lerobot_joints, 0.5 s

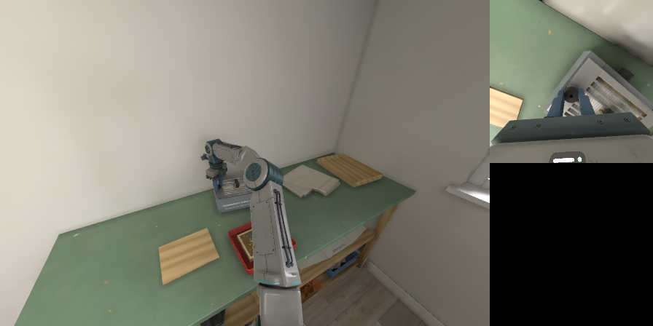R joints 31 57 49 59 -40 80 159, 707 -110 974, 0 0 -100, 51 -86 0, 26. Torso joints 495. Base. Camera 4 107 1531, 76 -41 -50, -47 -88 0
{"j1.pos": 31.1, "j2.pos": 56.7, "j3.pos": 49.1, "j4.pos": 58.5, "j5.pos": -39.9, "j6.pos": 79.7, "j7.pos": 159.4, "grip.pos": 24, "t1.pos": 494.7, "forward.pos": 0.0, "left.pos": 0.0, "turn_left.pos": 0.0}

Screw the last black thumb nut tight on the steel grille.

{"j1.pos": 30.9, "j2.pos": 56.8, "j3.pos": 49.1, "j4.pos": 58.3, "j5.pos": -39.9, "j6.pos": 79.8, "j7.pos": 159.6, "grip.pos": 34, "t1.pos": 494.8, "forward.pos": 0.0, "left.pos": 0.0, "turn_left.pos": 0.0}
